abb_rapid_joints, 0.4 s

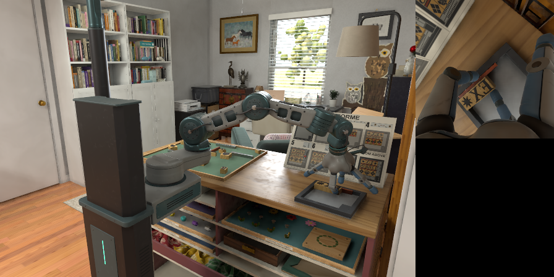R joints 10 68 59 52 -37 58 140, 461 -523 38, 33 -2 -94, -94 7 -34, 42, tips 0 -30 157, 124 0 138, 0 30 158, -123 0 139. Torso joints 592. Base. Camera -655 -725 500, 78 57 -26, 59 -81 -1
MoveAbsJ [9.8,68.1,59.0,52.0,-37.4,57.8,140.1], vmax, fine, tool0;
g_MoveTo 41.8;
Set_thumb [0.0,-30.4,157.4];
Set_index [123.8,0.0,138.3];
Set_middle [0.0,30.4,157.9];
Set_ring [-123.5,0.0,138.7];
Set_torso [592.4];
Set_base [0.0,0.0,0.0];

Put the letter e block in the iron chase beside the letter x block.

MoveAbsJ [10.0,67.8,59.0,51.9,-37.4,57.7,140.4], vmax, fine, tool0;
g_MoveTo 40.1;
Set_thumb [0.0,-29.6,157.4];
Set_index [123.2,0.0,139.2];
Set_middle [0.0,28.9,156.9];
Set_ring [-123.9,0.0,138.4];
